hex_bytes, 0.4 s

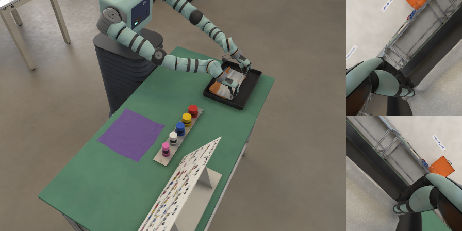R 333 1066 1070, 24 96 -13, 84 -27 -47, 0, tips 13 30 107, 17 41 105, 4 40 106. L 430 1065 1245, 24 96 -13, -84 27 47, 0, tips 12 -31 106, 20 -40 105, 3 -40 106. Base. Camera 1103, 0 76 65, 100 0 0

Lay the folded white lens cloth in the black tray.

7FF8548877F67F67FAFF48008008008008008008008008008007AD88E800800800FF0800800800800800800800800800800800800
